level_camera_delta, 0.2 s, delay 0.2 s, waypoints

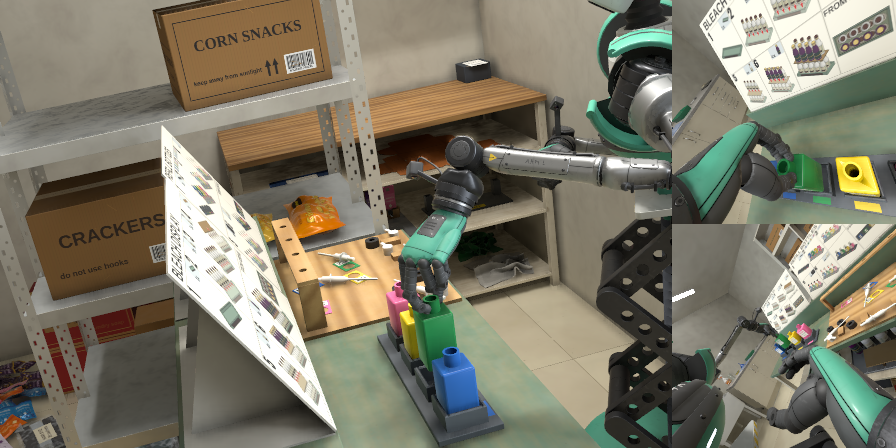R 382 524 1536, 28 1 -96, -96 1 -28, 51, tips 15 14 124, 24 80 126, 6 80 125, -10 40 66, -21 39 60. L 48 541 1082, -1 100 0, 77 1 64, 15, tips 15 -29 124, 24 -58 125, 6 -62 125, -10 -43 56, -22 -42 51. Base. Camera 707, -6 34 94, 99 17 0

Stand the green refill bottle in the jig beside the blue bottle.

R499499501501500500499t500500500i500500500m500500500r500500500l500500500 L499503500500457499486t502487496i499507498m500507497r501501501l500500500 B500500500
